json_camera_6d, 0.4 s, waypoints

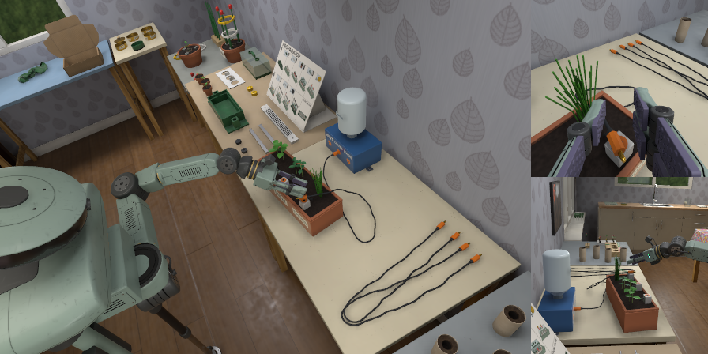R 113 32 1075, 94 34 5, -23 73 -64, 28. Base. Camera 1001, -20 -68 -71
{"arm": {"position": [0.113, 0.032, 1.075], "rotation": [0.255, -0.587, -0.768, -0.234, 0.734, -0.638], "gripper": 0.028}, "base": [0.000, 0.000, 0.000]}

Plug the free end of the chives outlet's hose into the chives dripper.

{"arm": {"position": [0.116, 0.025, 1.076], "rotation": [0.837, -0.326, -0.439, -0.079, 0.722, -0.687], "gripper": 0.028}, "base": [0.000, 0.000, 0.000]}
